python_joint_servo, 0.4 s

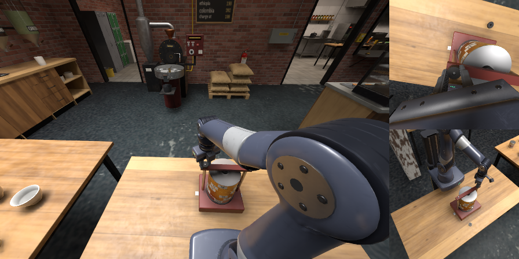R joints -20 12 102 0 66 -8, 382 119 308, 0 0 -100, 47 -88 0, 29. Torso joints 539. Base. Camera 26 157 814, 76 2 -64, 3 -100 0
arm.servo_j([-0.349, 0.212, 1.781, 0.006, 1.147, -0.146])
arm.gripper.move(0.029)
torso.move(0.539)
base.move(0.000, 0.000, 0.000)

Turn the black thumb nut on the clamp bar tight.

arm.servo_j([-0.351, 0.215, 1.780, -0.001, 1.155, 0.760])
arm.gripper.move(0.001)
